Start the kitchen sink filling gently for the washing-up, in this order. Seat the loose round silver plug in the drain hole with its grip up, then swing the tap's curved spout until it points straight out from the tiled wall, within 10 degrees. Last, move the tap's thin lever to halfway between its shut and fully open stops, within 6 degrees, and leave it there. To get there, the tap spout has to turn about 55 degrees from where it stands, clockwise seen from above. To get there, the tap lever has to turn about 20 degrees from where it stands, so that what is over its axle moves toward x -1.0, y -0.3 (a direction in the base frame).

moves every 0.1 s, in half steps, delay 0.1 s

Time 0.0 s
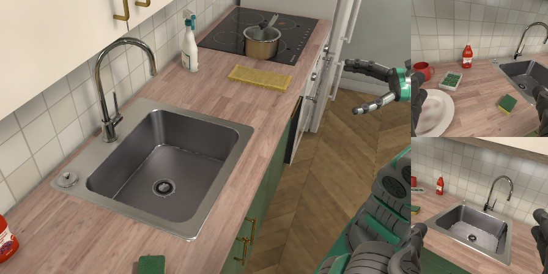C540 R590628445402513512507469595126t500425646i512574647m488574647e658596377 L466628285440529574576491565126t500575645i512426647m488426647e565597257

hold
R489502504500500498500t500506500i500494500m500494500
R474504509499502494500t500512500i500489500m500489500
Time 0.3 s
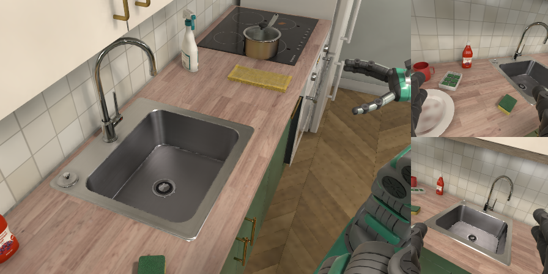C540 R590628445402513512507469595126t500425646i512573647m488573647e658596377 L466628285440529574576491565126t500575645i512426647m488426647e565597257

R448506516500502490500t500511500i500489500m500489500
R424510526501502484500t500509499i500490499m500490499e457476520
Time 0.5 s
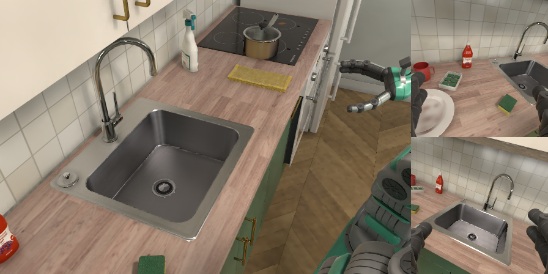C540 R587628446402516512507470595115t500434646i512565647m488565647e657596378 L466628285440529574576491565126t500575645i512426647m488426647e565597257

R415512528499504482500t500507500i500489500m500489500e448468525
R422512524499504484500t500506500i500489500m500489500e453472520
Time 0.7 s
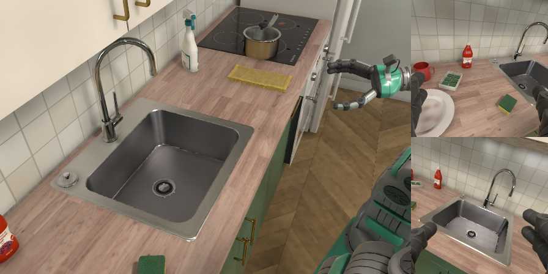C540 R578629449403522512505469595104t500439646i512559647m488559647e654594381 L466628285440529574576491565126t500575645i512426647m488426647e565597257

R431510519501504486500t500506500i500488500m500488500e466482518
R433510518500504488500t500506500i500489500m500489500e474486519
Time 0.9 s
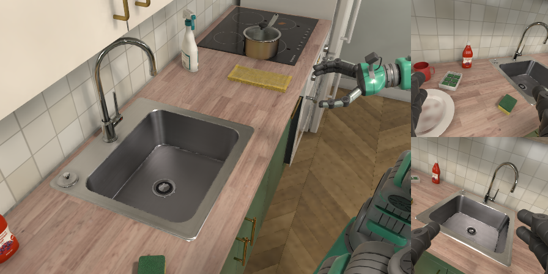C540 R570631452405527513504469595093t500442646i512553647m488553647e649590384 L466628285440529574576491565126t500575645i512426647m488426647e565597257

R436510516500504488500t500507500i500489500m500489500
R438512515500504490500t500508500i500488500m500488500
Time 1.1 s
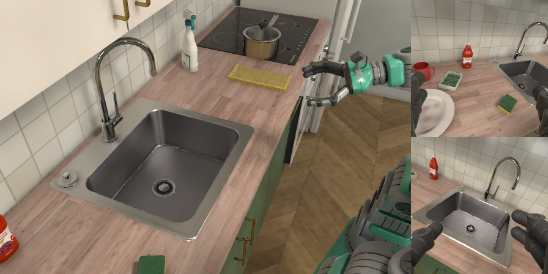C540 R563632453406531513503469595083t500446646i512546647m488546647e646589386 L466628285440529574576491565126t500575645i512426647m488426647e565597257

R438512515500504490500t500509500i500488500m500488500
R436512514500504490500t500509500i500488500m500488500
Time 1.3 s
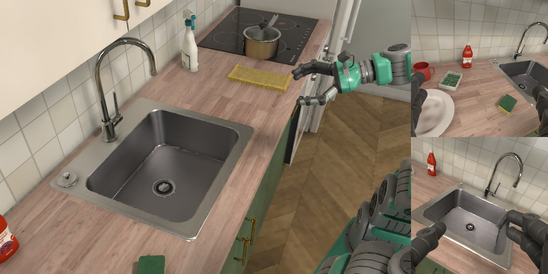C540 R557633455407535514503469595071t500451646i512539647m488539647e645587389 L466628285440529574576491565126t500575645i512426647m488426647e565597257

R437512512500504488500t500509500i500488500m500488500
R437514512500504488500t500509500i500495500m500495500
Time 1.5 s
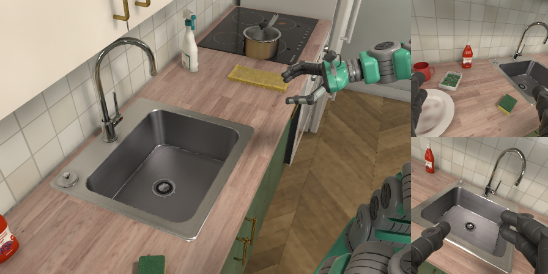C540 R551635457409539515502469595059t500456646i512532647m488532647e643586393 L466628285440529574576491565126t500575645i512426647m488426647e565597257

R437514510502504490500t500511500i500494500m500494500
R435516510500502490500t500512500i500497500m500497500
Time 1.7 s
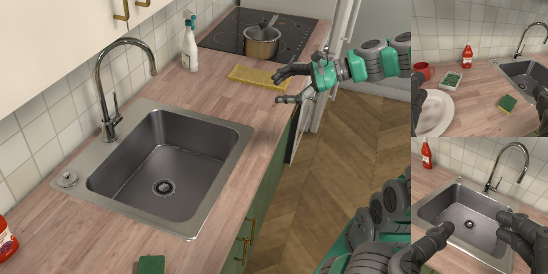C540 R544636458411543515501470595050t500462646i512528647m488528647e640584397 L466628285440529574576491565126t500575645i512426647m488426647e565597257

R433516509500504490500t500502499
R429518509500504490500t500508498i500492498m500492498
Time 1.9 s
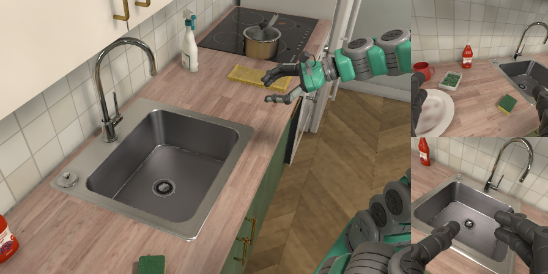C540 R536638459413547515501470595040t500469646i512526647m488526647e634582403 L466628285440529574576491565126t500575645i512426647m488426647e565597257

R425520508500504490500t500505500i500499500m500499500
R419524507500502490500t500507499i500496499m500496499
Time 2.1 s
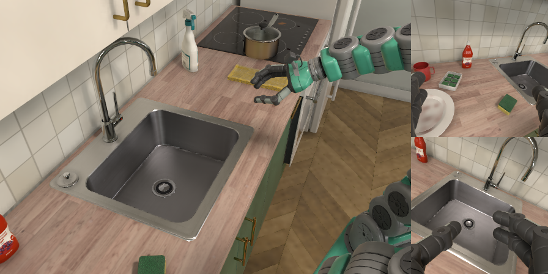C540 R528640460415550516500470595033t500472645i512522646m488522646e628580407 L466628285440529574576491565126t500575645i512426647m488426647e565597257

R414524504500502490500t500500501i500503501m500503501e415488526
R402528503500502488500t500500501
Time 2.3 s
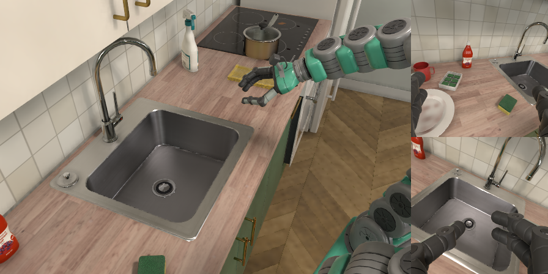C540 R522642461416553516499470595031t500474645i512522646m488522646e624579409 L466628285440529574576491565126t500575645i512426647m488426647e565597257

R391534503500504488500
R386538498500504488500
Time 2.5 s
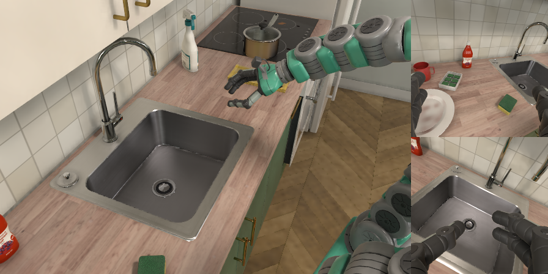C540 R511645461419557516498471596034t500473646i512524647m488524647e613578411 L466628285440529574576491565126t500575645i512426647m488426647e565597257

R385538494500502488500i500501500m500501500
R385538492500502490500
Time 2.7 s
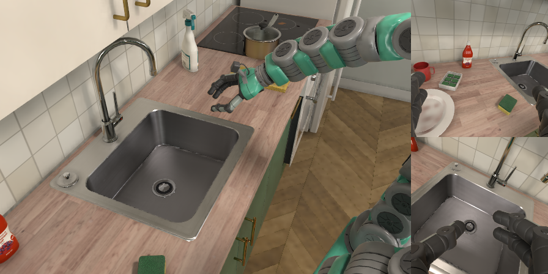C540 R497650461423561517497471596034t500474646i512525647m488525647e594578413 L466628285440529574576491565126t500575645i512426647m488426647e565597257

R388542491500502492500
R389542487499502494500
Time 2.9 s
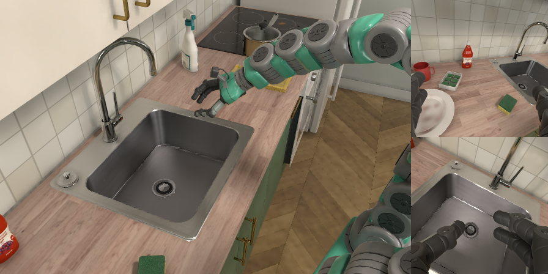C540 R488653460425564517497472596034t500474646i512525647m488525647e587579413 L466628285440529574576491565126t500575645i512426647m488426647e565597257

R389544485499500494500
R389544483499500494500
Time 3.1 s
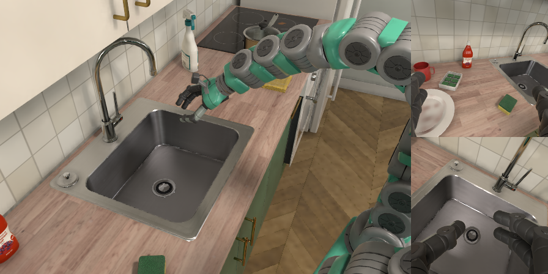C540 R477658459427566516496472596034t500474646i512525647m488525647e575581413 L466628285440529574576491565126t500575645i512426647m488426647e565597257

R389544483499500494500
R390544481499500494500
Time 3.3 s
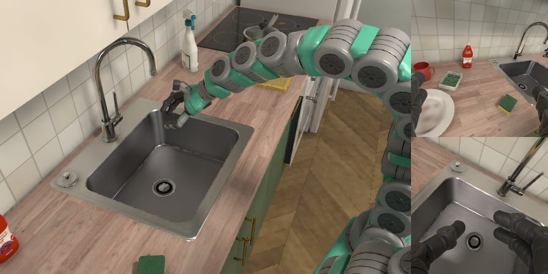C540 R465662457429568516495472596034t500474646i512525647m488525647e563585412 L466628285440529574576491565126t500575645i512426647m488426647e565597257

R388544480499500496500
R390546479499500496500
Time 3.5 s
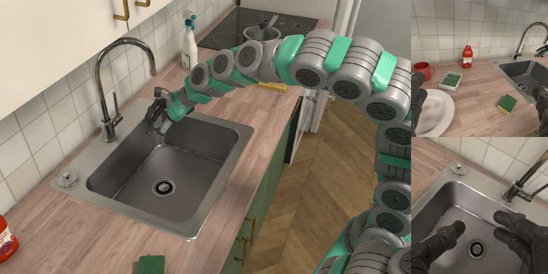C540 R454667455431570516495473596034t500474646i512525647m488525647e551590410 L466628285440529574576491565126t500575645i512426647m488426647e565597257

R392546481499500496500
R390546481497500495500
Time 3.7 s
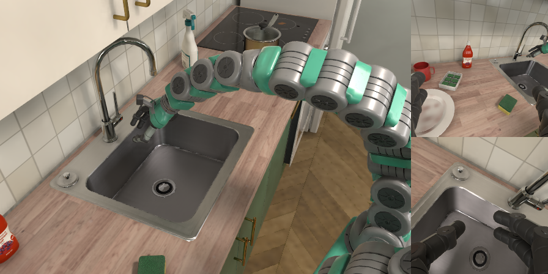C540 R443671453432572516494473596034t500474646i512525647m488525647e541596409 L466628285440529574576491565126t500575645i512426647m488426647e565597257

R392546479497500493500
R398544480497500495500e425562541
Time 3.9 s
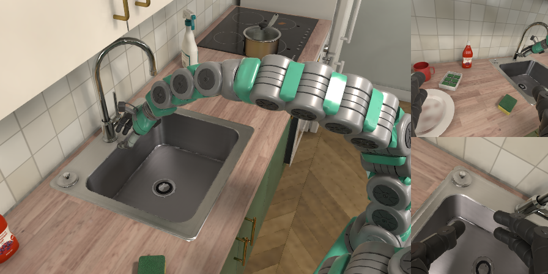C540 R431676451435574515494475597034t500474646i512525647m488525647e531603409 L466628285440529574576491565126t500575645i512426647m488426647e565597257

R402538481498498498500e430552548
R409538485498498498500e431550550
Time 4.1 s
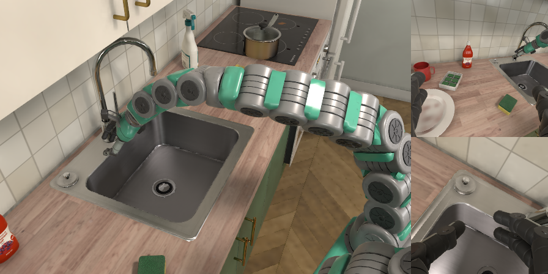C540 R421680449436576515493475597034t500474646i512525647m488525647e523610413 L466628285440529574575491565126t500575645i512426647m488426647e565597257

R415536486499500496500e432560546 L500500500
R419534488498500498500e433562540
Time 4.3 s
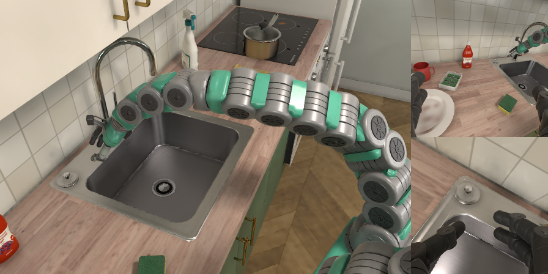C540 R412684447438577514492476597034t500474646i512525647m488525647e516615418 L466628285440529574576491565126t500575645i512426647m488426647e565597257

R421532489498500498500e431562529
R427532488498500498500e429562519
